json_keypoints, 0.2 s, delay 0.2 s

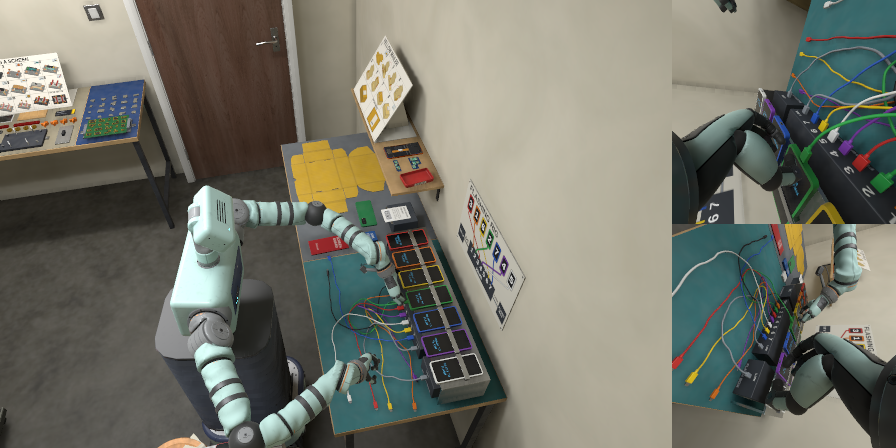R 531 -267 224, 56 -11 -82, 20 98 0, 11, tips 15 23 91, 14 56 92, 6 37 63. L 640 42 164, 49 12 -86, -19 98 3, 9, tips 15 -24 90, 15 -55 91, 5 -36 62. Base. Camera 446 -914 1635, -2 67 -75, 100 -1 -3
{"right": {"points": [463.6, -253.8, 322.9, 528.0, -282.2, 224.4, 534.1, -252.1, 224.6], "thumb": [14.6, 23.0, 90.9], "index": [14.5, 55.7, 91.6], "middle": [5.5, 36.8, 62.6]}, "left": {"points": [581.0, 27.4, 268.2, 636.8, 55.8, 164.8, 642.3, 27.4, 164.0], "thumb": [14.9, -24.0, 89.9], "index": [14.6, -54.9, 91.4], "middle": [5.3, -36.2, 62.1]}, "base": [0.0, 0.0, 0.000]}

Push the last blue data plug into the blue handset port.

{"right": {"points": [463.3, -253.8, 323.1, 527.7, -282.1, 224.6, 533.7, -252.2, 224.7], "thumb": [14.5, 23.1, 90.9], "index": [14.2, 54.9, 91.4], "middle": [5.5, 36.9, 62.7]}, "left": {"points": [535.9, 38.6, 297.4, 584.7, 80.7, 195.1, 596.4, 54.2, 193.9], "thumb": [15.2, -23.8, 90.0], "index": [14.6, -54.8, 91.3], "middle": [5.3, -36.3, 62.3]}}
